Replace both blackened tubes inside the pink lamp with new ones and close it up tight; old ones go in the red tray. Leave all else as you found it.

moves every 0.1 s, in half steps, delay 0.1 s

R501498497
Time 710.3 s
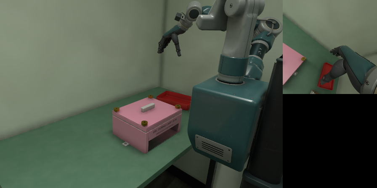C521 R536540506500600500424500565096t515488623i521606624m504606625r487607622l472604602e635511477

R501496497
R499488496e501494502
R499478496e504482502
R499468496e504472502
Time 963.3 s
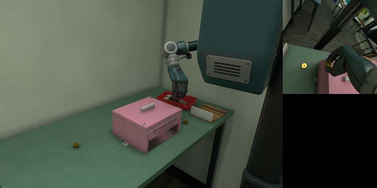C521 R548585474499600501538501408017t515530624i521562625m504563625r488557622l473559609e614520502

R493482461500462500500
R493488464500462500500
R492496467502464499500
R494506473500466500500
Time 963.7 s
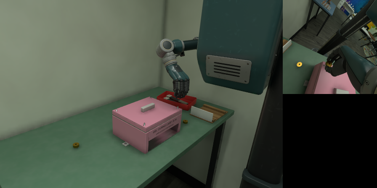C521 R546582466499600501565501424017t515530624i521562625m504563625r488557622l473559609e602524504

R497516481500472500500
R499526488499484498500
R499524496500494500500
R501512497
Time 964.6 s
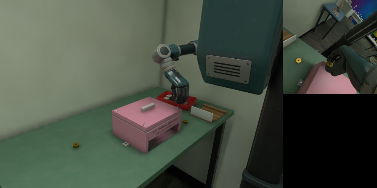C521 R545587464500600500575500434016t516531624i521561625m504564625r488557622l473559609e598527503

R503506505497500499500
R503506505497502499500
R502508503
R501508502499500498500
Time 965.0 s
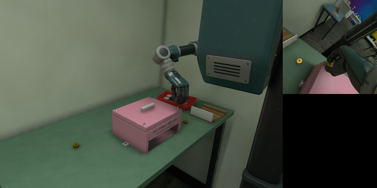C521 R546588465500600498575499433016t516531624i521561625m504564625r488557622l473559609e599527503

R502508499
R501508497
R501508497500500500500
R501508497
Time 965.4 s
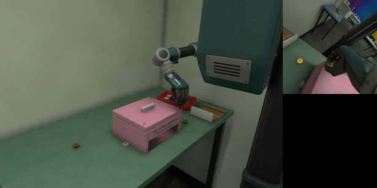C521 R546590465501600498575498433016t516531624i521561625m504564625r488557622l473559609e599528503

R501508497
R501510497
R501510497
R501508497500506500500
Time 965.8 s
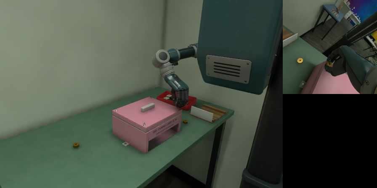C521 R546593465501600498575498434016t516531624i521561625m503564625r488557622l473559609e599529503

R501504497500542500500e531490499
R501500497501582497500t500510497m501494498
R499500498501600497500
R499500498501596497500
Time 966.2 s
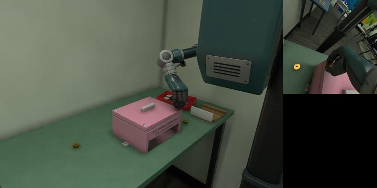C521 R546593465501600497534497406016t515531624i521561625m504564625r488557622l473559609e610526502

R497500499502562499500
hold
hold
hold
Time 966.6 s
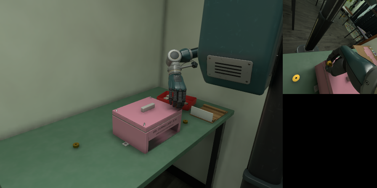C521 R546593465501600497508497400016t515532624i521561625m504565626r488557622l473559609e616524500

Rt501505499i500497499m500496499
R493500504503500501500t499500500i500499500m500499500
R486500514511500502500t500499500i500501500m500501500r500501500l500501500
R476500521517500503500t499498500i500501500m500501500r500502500l500502500
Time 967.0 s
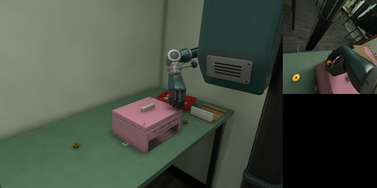C521 R546593466501600500508500400020t515532624i522567626m504568627r488557622l473559609e616524500

R462500516514502503500t500497500i499498499m500500499r500503500l500503500
R461500502t500496500i498494498m500500499r500504500l500504500
R505500475t500491500i498496497m500506499r500511500l500510500e504492499
R559498455i499498498m500505500r500512500l500511500
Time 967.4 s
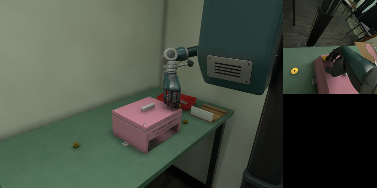C521 R541593466500600505507505400028t515527624i521569625m504570626r488563622l473565609e612525501

R585498491r500511500l500511500
R573498540i500502501
R510500547
R445500522
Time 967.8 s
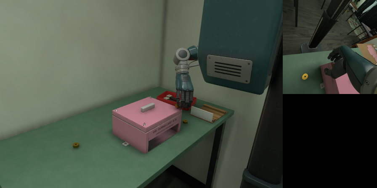C521 R555593469500600505507505400036t515521624i521572625m504573626r488575622l473575609e624519498

R410500498i500501500
R414500483r499491499
R475500464m499491498r499496499
R547498452i499493499r500499500
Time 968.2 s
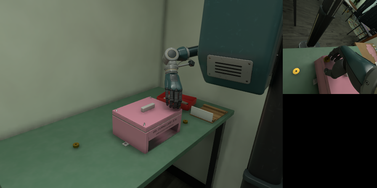C521 R541593466500600505508505400038t515521624i521574626m504573626r488573621l473575609e613525501

R584498492i500498500m500499500
R573498540
R509500545e510482501
R444502521
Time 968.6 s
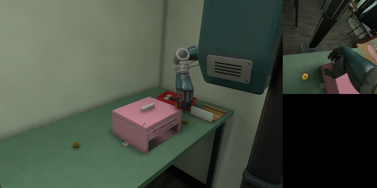C521 R555593469500600506507506400037t515521624i521573625m504572626r488573622l473576609e625520498

R410500498
R413500486r499491499
R475500464m499491498r499497499
R544498451i498493499m500498499
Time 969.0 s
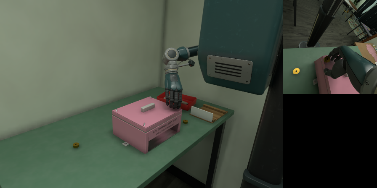C521 R541593466500600505508505400037t515521624i521574626m504573626r488573622l473576609e613525501

R583498490i499498500
R573498540
R510500547i500501500
R442500522
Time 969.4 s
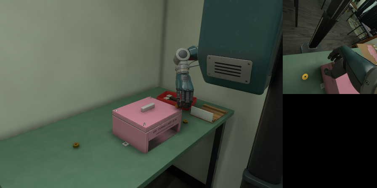C521 R555593469500600505507505400036t515521624i521572626m504572625r488575621l473576609e624519498

R408500497
R412500484r499491499e429526516
R475500464m499492499r500497500
R547498452i499493500
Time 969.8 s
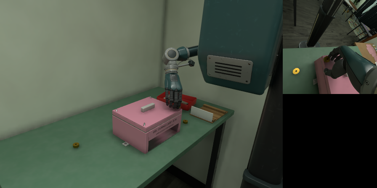C521 R541593467500600505508505400039t515521624i521576626m504574625r487573621l473576609e613525501

R583498490i500498500
R573498540r500501500
R509500545
R442500522
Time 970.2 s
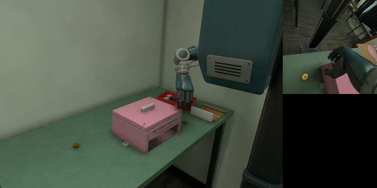C521 R555593469500600505507505400036t515521624i521572626m504572625r488575622l473576609e624519498

R410500498
R412500484m499499500r499491499
R474500462m499491498r500496500e482504505
R545498453r500499500
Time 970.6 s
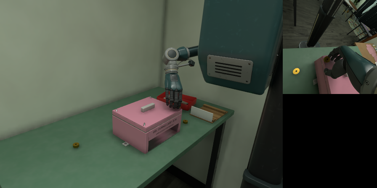C521 R541593465500600505508505400037t515521624i521574626m504573626r487573621l473576609e613525501

R584498492m500500499
R573498540m500501500
R509500545
R444502521
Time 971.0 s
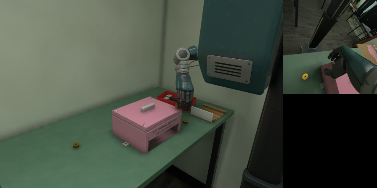C521 R555593469500600506507506400037t515521624i521573626m504573625r487573621l473576609e624519498

R408500497
R412502484r499492500
R474500465m499492499
R545500453i499494499
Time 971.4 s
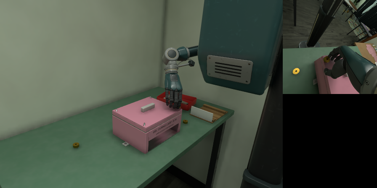C521 R541593466500600505508505400038t515521624i521574626m504573625r487573622l473576609e613525501

R583498490
R573498540
R509500545
R444500521i500501500r500501500e452516515
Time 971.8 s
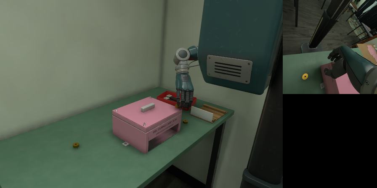C521 R555593469500600506507506400036t515521624i521572625m504572625r488573622l473576609e624520498

R410500498e425528521
R411500485r499491499
R458500466i500499500
R509500453i499493499r500499500
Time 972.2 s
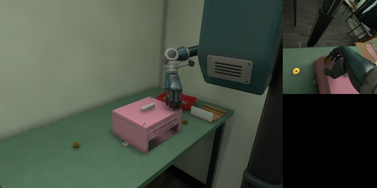C521 R540593467500600505508505400039t515521624i521576625m504573626r488573622l473576609e612524501

R532500476496500501500i500498500
R526502509491500501500
R510502518
R500502507497500499500
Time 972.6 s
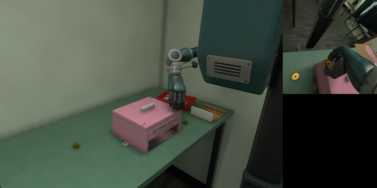C521 R546594465500600501507501400036t515521624i521572625m504572625r488573622l473576609e616524500

hold
hold
hold
hold
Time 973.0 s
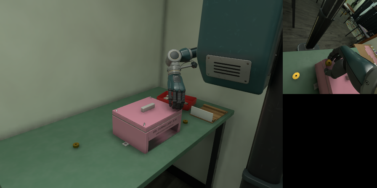C521 R545594465500600501507501400036t515521624i521572625m504572625r488573622l473576609e616524500

hold
R502500496
hold
hold
hold
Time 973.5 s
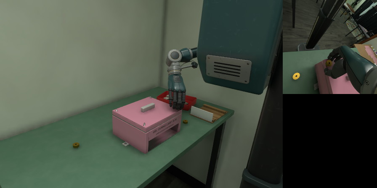C521 R546594465500600501507501400036t515521624i521572625m504572625r488573622l473576609e616524500

R490496509506486501500
R479496519510470501500
R465496505507464500500
R465498487503468501500
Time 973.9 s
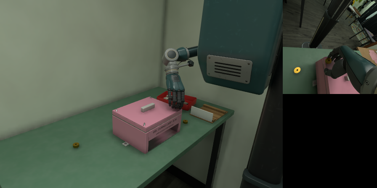C521 R542593467499600505525505403039t515521624i522578626m504572625r488573622l473576609e609526502

R514498471501480502500i499493499
R573498468i499495500
R585498512i500499500
R556500559500498500500i500501500e553464493
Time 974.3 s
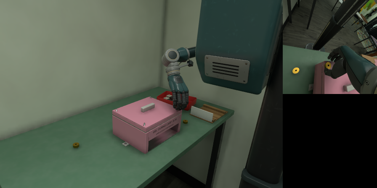C521 R551593465498600506533506406036t515521624i521571626m504572625r488573622l473576609e616524500

R490502550499486498500
R434500506501472497500
R414500466502466499500
R428500450503468501500r499492499
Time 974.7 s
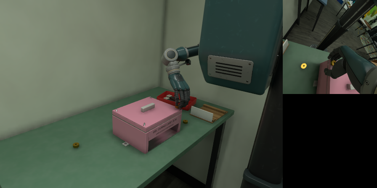C521 R545593468499600505549505413041t515521624i521574625m505579627r488575622l473576609e605527502

R498498458501482502500r500497499
R564498481i499494499r500500499
R577498532i500498500r500501500
R541500571500496500500
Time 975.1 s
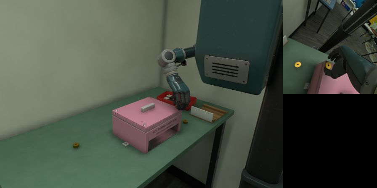C521 R551593467497600505556506417037t515521624i521572625m504573625r488573621l473576609e610525502

R479500543499484498500
R432500488499472498500e419520511
R424500448502468499500i500501500
R445500436503472501500r499493499
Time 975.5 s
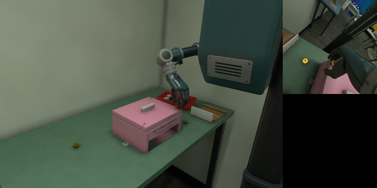C521 R544593468498600504570504428041t515521624i521574626m505580627r488576622l473576609e598528503

R509498456501484502500i500499500
R567498496i499494499r500499500
R567498549
R521500578
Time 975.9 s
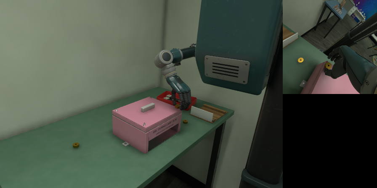C521 R551593468497600504575505434037t515521624i521572625m504573625r487573622l473576609e605526503

R468500538
R439500478
R439500438e433520501
R453500430
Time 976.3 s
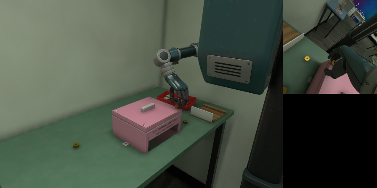C521 R543593468498600503575504434041t515521624i521573625m505580627r488576622l473576609e597529503

R510498454
R566496494
R564498549
R522500579
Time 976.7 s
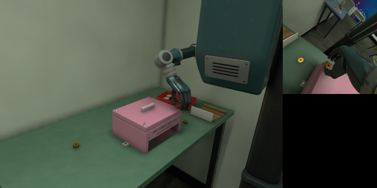C521 R550593468497600504575505434037t515521624i521573625m504573625r488573622l473576609e604526503

R471500539
R441500477
R438500436
R453500430
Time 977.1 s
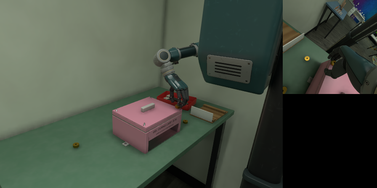C521 R543593468498600503575504434041t515521624i521573625m505581627r488576622l473576609e597529503

R511498456e510496501
R567498496
R566498547
R521500578
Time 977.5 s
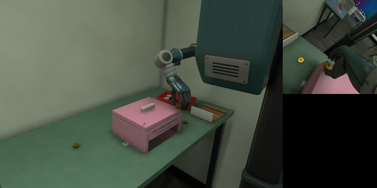C521 R549593465497600504575505434037t515521624i521573625m504573625r488573622l473576609e600528503

R471500539
R441500477
R438500436
R452502429
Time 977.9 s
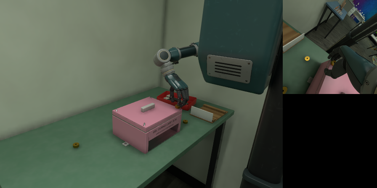C521 R544593469498600503575504434041t515521624i521573625m507581627r488577622l473576609e597528503

R508500451r499496499
R565498492r500499500
R566498547
R524500578r500501500
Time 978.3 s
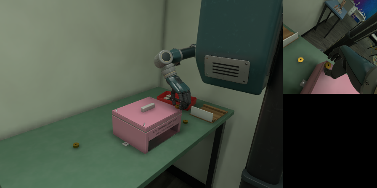C521 R550593468497600504575505434037t515521624i521573625m504573625r487573622l473576609e605527502

R472500541500500500500e479494505
R441500477e443512505
R438498436e433522501
R449502424r498493500
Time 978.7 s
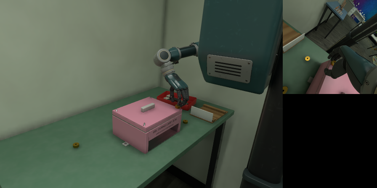C521 R544593470498600504575504434040t515521624i521573625m508580627r488577621l473576609e597528503

R491502436
R536498468m499496499r500499500
R541502504496502498500m500500499
R512506525494502494500
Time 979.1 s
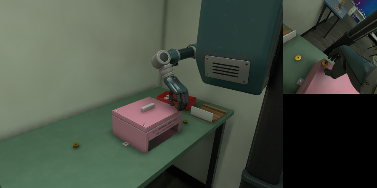C521 R546593462498600503575504434036t515521624i521573625m504572625r488573621l473576609e598529503

R493506522m500501500
hold
hold
hold
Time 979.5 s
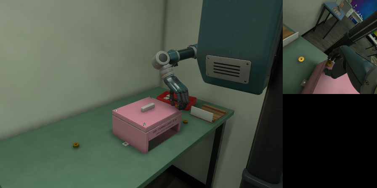C521 R545594465500600501574501433037t515521624i521573625m504573625r488573621l473576609e598529503

Rt500501500i500499500m500498500r500498500l500498500
Rt500504500i500496500m500496500r500496500l500496500
Rm500496500r500496500l500496500
Ri500496500m500496500r500496500l500495500
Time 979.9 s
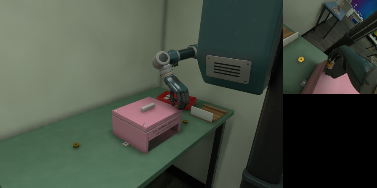C521 R545594465500600501574501433031t515524624i521569625m504570625r488570621l473572609e598529503

Rt500503500i500496500m500496500r500496500l500495500
Rm500496500r500496500l500495500
Rt500503500i500496500m500496500r500496500l500495500
Rt500503500i500496500m499500500r500496500l500495500
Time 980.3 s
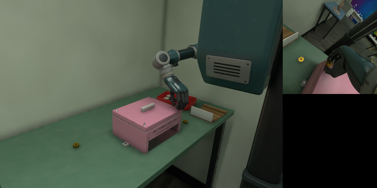C521 R545594465500600501574501433024t515527624i521566625m504566625r488565621l473566609e598529503

Rt500503500i500499500m500501500r500496500l500495500
Rt500503500i500501500r500496500l500494500
Rt500504500r500496500l500494500
Ri500501500r500496500l500494500
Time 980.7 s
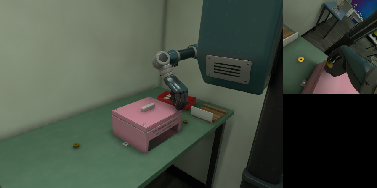C521 R545594465500600501574501433022t515530624i521566625m504567625r488560621l472559609e598529503

Rt500504499i500497499m500498499r500501500l500504500
Rt501514495i500490497m500495498
R501498497500506500500t502520493i499487497m500493498
R501498497500542500500t502520493i499488497
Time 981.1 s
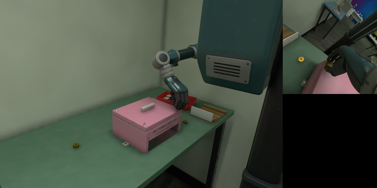C521 R545594466500600501573501432018t515532623i521564625m504566625r488561621l472562609e598529503

R499498496500580500500t501518494
R499498496500598500500t501520493i499487496m500492498r500499500l500499500
R497500495501602502500t503522491i499486495m501491496e588470487
R494500494502604503500t506525490i499487495m501488496
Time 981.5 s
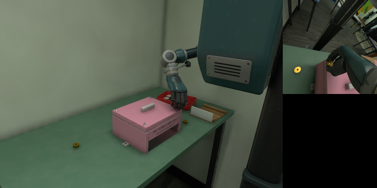C521 R547594466501600501516501401015t511534623i522561625m504568626r488560621l472562609e614525501

R492498496501598504500t508525490
R496500498500464500500t510525490i498489496m499487495
R496500501t512525490
R493500500498468497500
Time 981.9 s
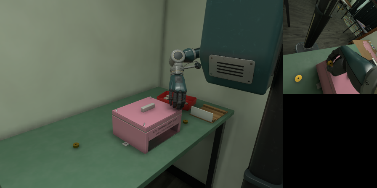C521 R546594465502600501513501401015t515534623i521562625m503566625r488560621l472562609e615526500

hold
hold
R498498497t503514495i499492498m501494498
Rt500501500i500499500m500499500
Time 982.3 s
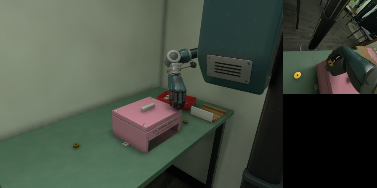C521 R546594465502600501513501401015t515534623i521562625m503567625r488560621l472562609e615526500

R498496497t500499500i500501500m500501500r500501500l500501500
Rt500499500i500502500m500501500r500502500l500502500
R498496497t501499500i500502500m500502500r500503500l500503500
R499494498t500498500i500502500m500503500r500504500l500504500
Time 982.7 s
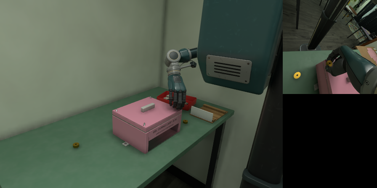C521 R546594465502600501512501401020t515532624i522565625m503569626r488562621l472564610e615525500

R501482497t500490500i500508500m500507500r500512500l500511500
R502470499500502500500t500488500i500511499r500512500l500512500
R509466506500514500500i500508500m501503500
R518466517500526500500i500502500
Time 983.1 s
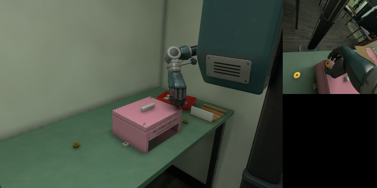C521 R546588466501600501508501400039t515521624i522575625m503575626r488574621l472576610e617523500

R529476529501534502500
R536492536501536502500m500499499
R538512539499538503500
R537528540499538503500t500500501
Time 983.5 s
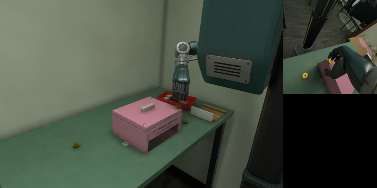C521 R554586474500600501481501402040t515519624i522574625m504574625r488575621l472577610e631514496

R534554540500536500500
R532576536500534500500
R525592527501530502500
R518596517501522502500
